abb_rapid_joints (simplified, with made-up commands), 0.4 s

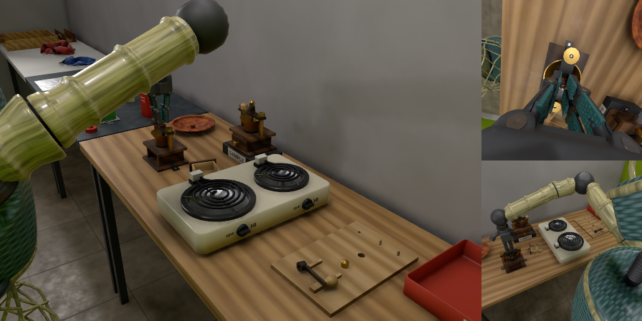R joints 113 5 70 91 114 72 -6, 682 214 168, 0 1 -100, 99 -11 0, 13. Torso joints 630. Base. Camera 22 -1004 667, 57 69 -44, 77 -64 -1
MoveAbsJ [113.0,5.3,69.5,91.4,113.7,71.9,-5.7], v10, fine, tool0;
g_MoveTo 13.0;
Set_torso [629.6];
Set_base [0.0,0.0,0.0];

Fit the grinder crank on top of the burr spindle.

MoveAbsJ [115.1,11.2,72.7,93.7,117.4,76.6,-13.3], v200, fine, tool0;
g_MoveTo 43.9;
Set_base [0.1,0.0,0.0];
